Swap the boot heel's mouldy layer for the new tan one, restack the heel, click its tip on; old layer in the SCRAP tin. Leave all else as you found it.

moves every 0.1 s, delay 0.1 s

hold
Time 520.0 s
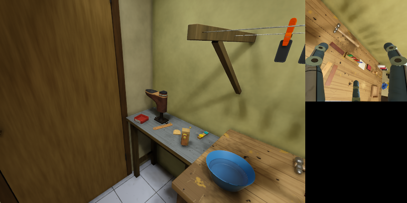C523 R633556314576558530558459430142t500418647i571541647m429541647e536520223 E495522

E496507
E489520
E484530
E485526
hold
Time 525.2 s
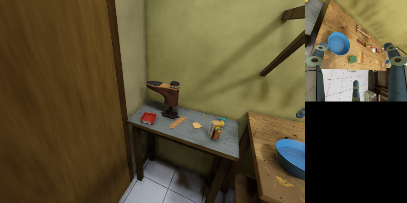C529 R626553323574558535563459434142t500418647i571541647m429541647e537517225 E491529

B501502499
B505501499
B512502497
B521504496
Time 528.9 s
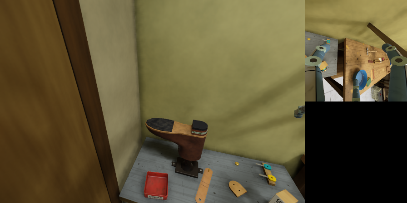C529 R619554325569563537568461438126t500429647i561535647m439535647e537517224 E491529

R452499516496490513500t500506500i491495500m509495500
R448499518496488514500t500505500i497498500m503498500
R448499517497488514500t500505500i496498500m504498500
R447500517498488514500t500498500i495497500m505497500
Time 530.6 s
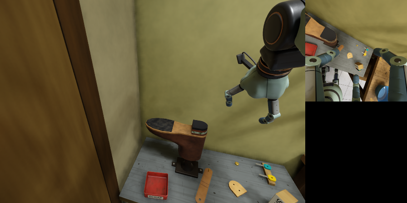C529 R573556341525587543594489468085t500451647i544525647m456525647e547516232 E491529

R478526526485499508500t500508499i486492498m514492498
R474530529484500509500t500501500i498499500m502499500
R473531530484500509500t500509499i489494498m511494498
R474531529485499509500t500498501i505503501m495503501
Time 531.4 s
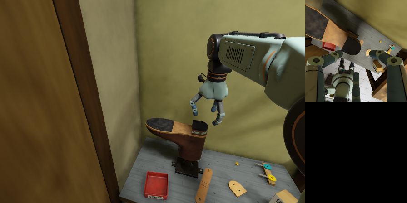C529 R552582363502600502596499472076t500454646i540523647m460523647e550527276 E491529

R494518506
R498513501500500500500
R500506500
hold
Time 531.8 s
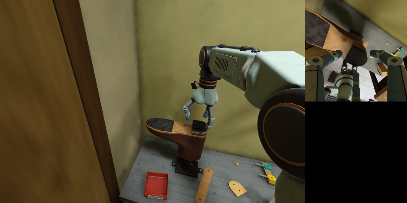C529 R550589366500600500596500472077t500453647i540523647m460523647e550529279 E491529

hold
hold
hold
R502506497500500501500t500503500i496498499m504498499
R503512495501501502500t500513498i484491497m516491497
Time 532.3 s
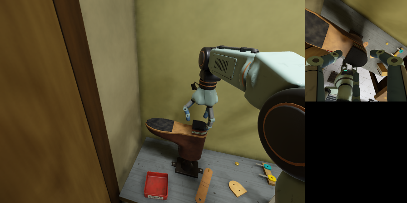C529 R550590365499600501596501472074t500455647i539523647m461523647e550528278 E491529

R503513496t500505499i494496499m506496499
R501513498t500516497i482489495m518489495
R500509500t500496501i505503501m494503501
Rt500494502i506504502
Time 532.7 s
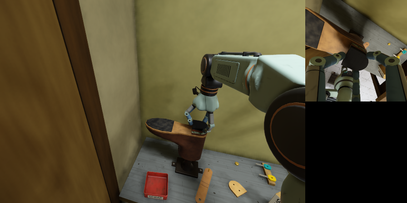C529 R551594364498600502596502471058t500462646i533519645m470517645e550527276 E491529

Rt500502501i497499501m503499501
Rt500517496i480489494m521488494
Rt500529490i466481485m534481485
Rt500528489i465480482m532482482
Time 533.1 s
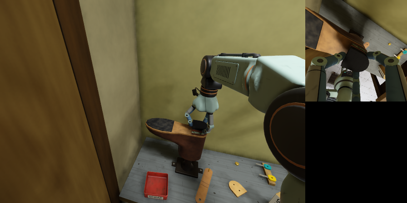C529 R551595364498600501596502471052t500465646i531518646m473515645e550527277 E491529

Rm531483483
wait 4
R501499499
hold
hold
R500495499
R500492499
R501489499
R501486499
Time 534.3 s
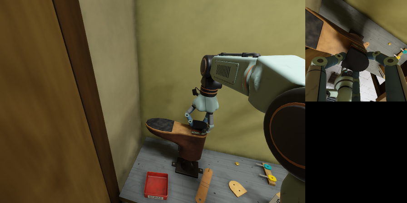C529 R551593364498600501596502471052t500465646i531518646m473515645e550527276 E491529

R500492500
R500496501
R500498500t500523491m533485482
Ri464484483m535487482
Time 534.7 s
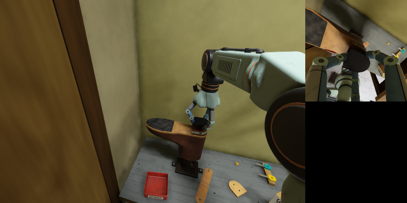C529 R551590364498600501596502471051t500468645i533515646m471513645e550527276 E491529

hold
hold
Rt500521491i463485482m536488481
hold
R500501500
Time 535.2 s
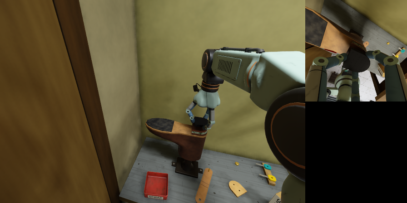C529 R551590364498600501596502471050t500469645i533516646m471514646e550527276 E491529

Rt500520492i463486482m536488481
hold
hold
R500494498501500500500t500514495i467490487m531492486
R501489493503500500500t500510497i471492490m527494489
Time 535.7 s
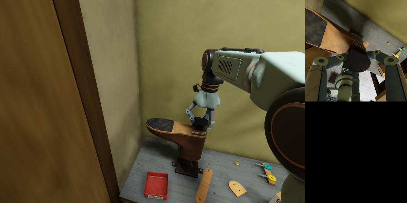C529 R551590364498600501596502471051t500469645i534516646m472514646e550527276 E491529

R505489481508500500500t500507498i473494491m524496491
R509494468515500500500t500505499i476495493m522497492
R512503457522501499500t500504499i477496493m521498493
R514514452527502499500t500502500i479497494m520499494
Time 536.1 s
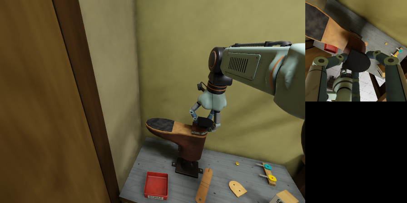C529 R553587355499598518596507471052t500469645i533517646m471515646e549518251 E491529

R515526456526501498500t500501500i480497495m519499495
R514535464522501497500i480498495m518498495
R513543472514502497500t500501500
R514548477505502498500m517498495
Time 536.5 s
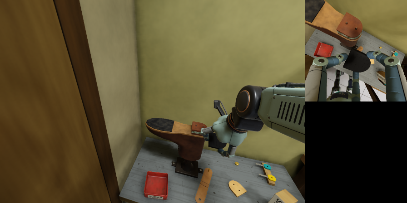C529 R560601337503585553595514473053t500468645i533519646m471516646e546516224 E491529

R514551481495501499500i481497495
R513552484487501499500
R512551486482501500500
R512551486478501502500t501500500
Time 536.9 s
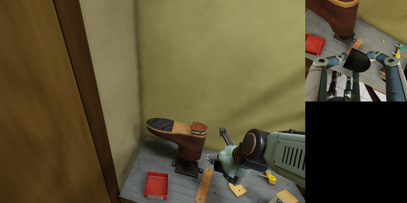C529 R565620330504590543595510470053t500468646i533519646m470516646e547516235 E491529

R512551486477501503500i482497495
R512551486479501502500
R512550485482501502500
R512548484486501502500t500505498i486492496m513493496
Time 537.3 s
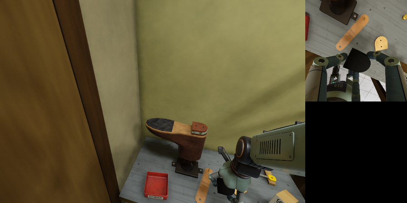C529 R571646322501600509594503467053t500468646i533519646m470516646e552520260 E491529

R509541486492500502500
R506533489496500501500m514494496
R503523494i485494496m514496496
R501516498
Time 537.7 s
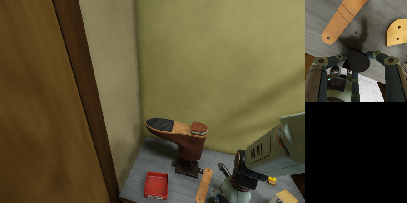C529 R574660317499600501594502466053t500468645i534517646m470514646e557526273 E491529

R500509499i484495496
hold
hold
Rm515497496
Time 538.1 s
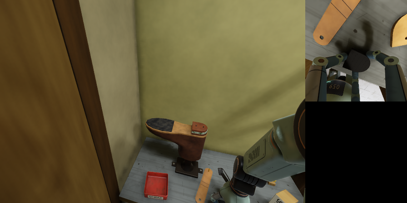C529 R574664317499600501594502466052t500468645i533517646m470514646e557526275 E491529

Ri484495496
R500502501
R500504501
R500505500
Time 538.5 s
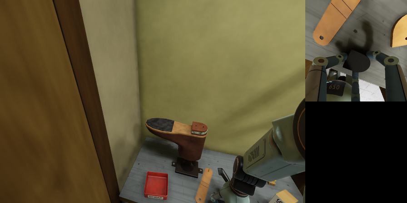C529 R574664317499600501594502466052t500468645i533517646m470515646e558527275 E491529

R500506500i484496496
R500506500
R500500500
Rm515497496
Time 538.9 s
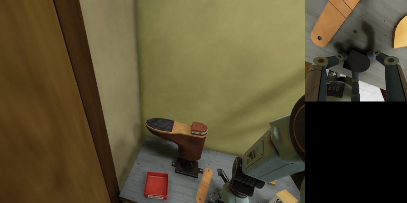C529 R574665317499600501594501466053t500468645i533517646m470515646e558527276 E491529

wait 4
Rt500503499i488497497m511497497
R500501499t500501500i496499499m504499499
Rt500499500i501501500m499501500
R500500500t500497500i503502500m497502500
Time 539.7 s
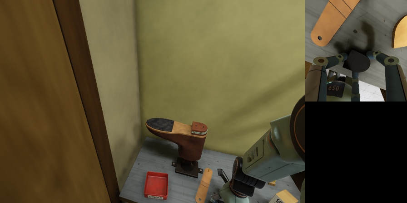C529 R574665317499600501594501466054t500468645i534518646m470515646e558527276 E491529

R500494500t500495500i504503500m496503500
R499485501t500492500i504504500m494505500
R496472506502500500500t500493501i502502500
R492463512504500499500t500494501m496504500
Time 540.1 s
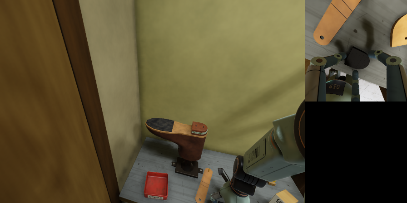C529 R573659318499600503594502466067t500460645i538521646m464519646e556525271 E491529

R489455517508499498500
R487452518513499498500m499502501
R486450518518499498500
R486450517521499498500
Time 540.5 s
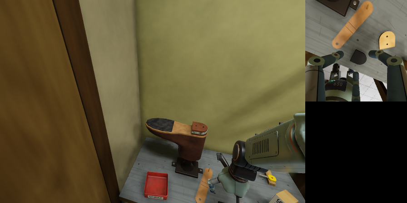C529 R569641325502599517594504467071t500457646i538521646m462522646e550518251 E491529

R486450518522499498500
R486451519520499499500
R486451520515499500500
R486450521510498500500
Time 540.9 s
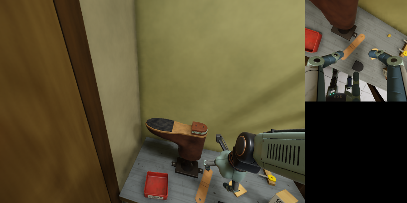C529 R563619334504589546595511471071t500457646i538521646m462522647e547516232 E491529

R487452522502498501500
R487454525494499502500
R486457531484499503500
R486460537476499502500
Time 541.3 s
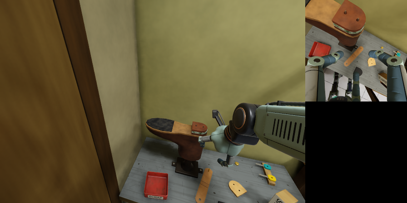C529 R556595346500591540595512473071t500457646i538521646m462522647e548516237 E491529

R488472542473499501500
R489485544474499501500
R491499536481499501500
R495509525489499500500
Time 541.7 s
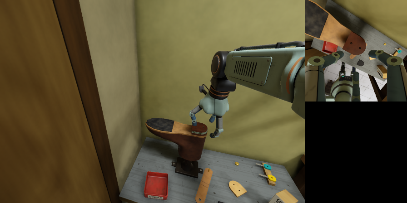C529 R552587360499600509596503471071t500457646i538521646m462522647e550524270 E491529

R498515512495500500500
R499517503
R500517500
R500514500500500500500
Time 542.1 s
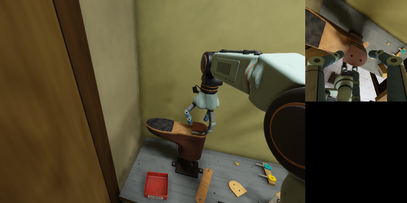C529 R551594364499600502596501471071t500457646i538521646m462522647e550527277 E491529

R500508500
R500503500
hold
hold
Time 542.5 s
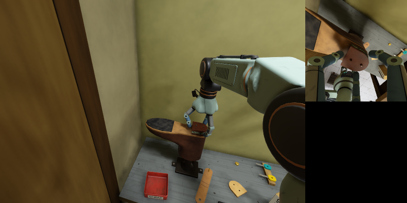C529 R551597364499600501596501471071t500457646i538521646m462522647e550528277 E491529

hold
Rt500505501i496498501m505497500
hold
Rt500505500i496498500
Rt500506500i495498500m505497500
Rt500506500i495498500m505497500
